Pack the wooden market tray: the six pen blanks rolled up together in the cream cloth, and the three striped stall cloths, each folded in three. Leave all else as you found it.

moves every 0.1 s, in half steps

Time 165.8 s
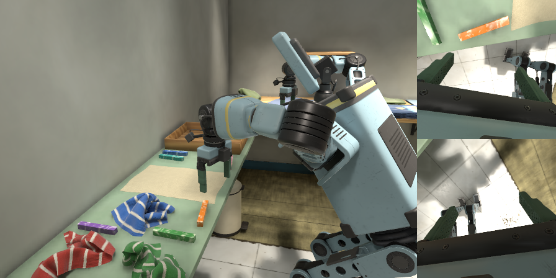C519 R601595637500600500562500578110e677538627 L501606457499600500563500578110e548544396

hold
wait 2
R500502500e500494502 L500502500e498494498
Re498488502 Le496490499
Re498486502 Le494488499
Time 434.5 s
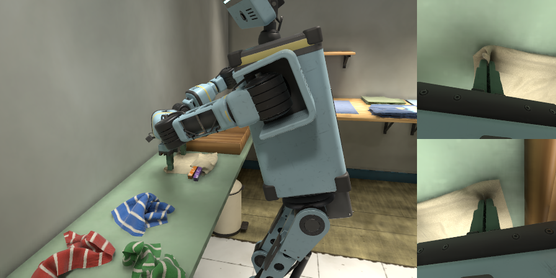C519 R465635593500600500528500596006e526546623 L453634547500600499528501596003e470568473

L500500500
hold
hold
hold
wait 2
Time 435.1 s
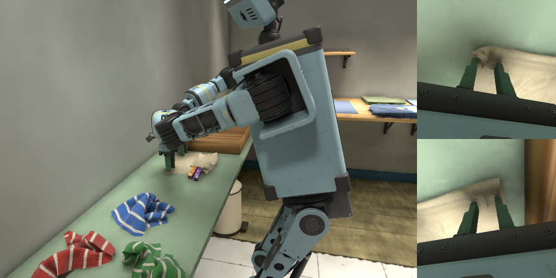C519 R465635593500600500528500596030e526546623 L453634547500600499528501596030e470568473

R500482500 L500482500
R502460500 L500460498e487476495
R506440499 L501440496e481468490
R513434495 L509434492e478472484
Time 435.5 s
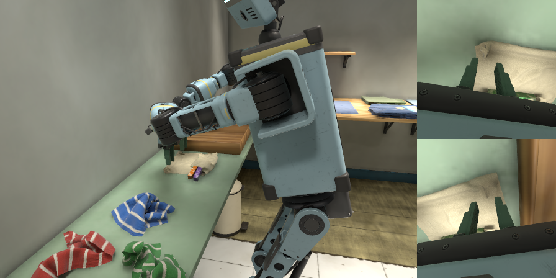C519 R465626592500600500528500596030e528542624 L453624547500600500528500596030e467563472

R536446488 L528446478
R559462481e539476522 L546460466
R571470479 L557468459
R569472479 L559472459
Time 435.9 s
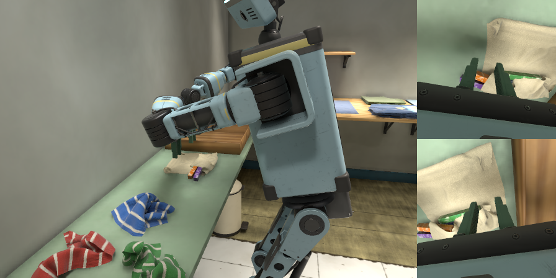C519 R478617588500600500528500596030e537537629 L463615539499600500528500596030e462562464

R556480484 L548480465
R538488488 L532486477
R519494494 L516494488
R506498499
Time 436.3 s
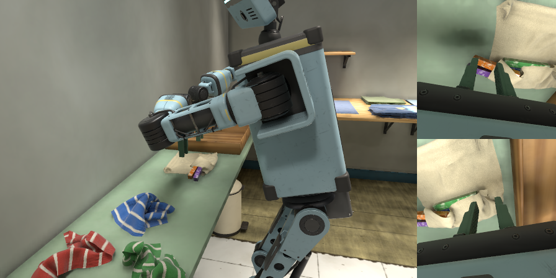C519 R485614586500600500528500596030e543536631 L469613535499600500528500596030e461563459

hold
hold
R502512500498500500497 L509506506
R504524501494500501497 L517510515
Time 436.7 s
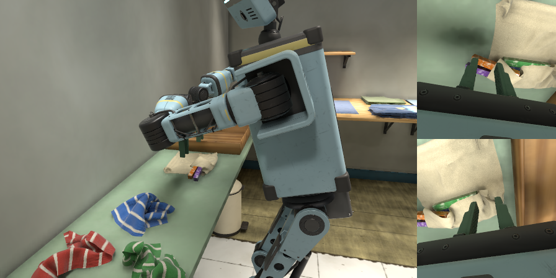C519 R486616586500600499528501596030e543536632 L471614536500600499528501596030e461563460

R505536503490500502500 L523516524
R505544505488500502500 L529518529
R507548503488500502500 L533520530
R504548501493500504500e504514501 L531524528
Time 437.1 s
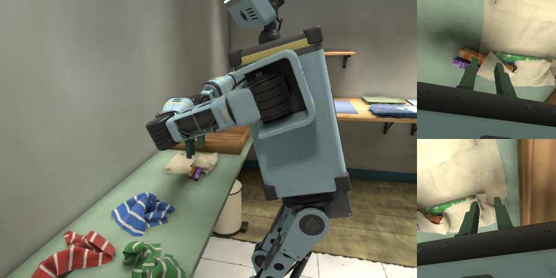C519 R487626587498600491528510596027e546541632 L477618542500600499528501596030e465565466

R502548500497500503500 L523532520e515510521
R500546498 L513536512
R500536498 L506530507
R502526500 L502524502
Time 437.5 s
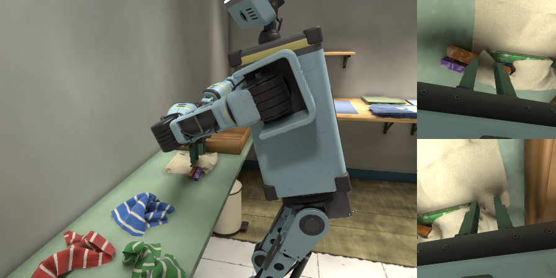C519 R487635586497599490527511596027e544544631 L480625545500600499528501596030e468568469

R500512500 L500512500
hold
hold
hold
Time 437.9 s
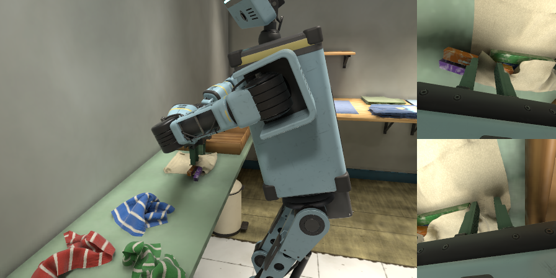C519 R487636586497599490527511596027e544545631 L480626545500600499528501596030e468569469

hold
hold
hold
hold
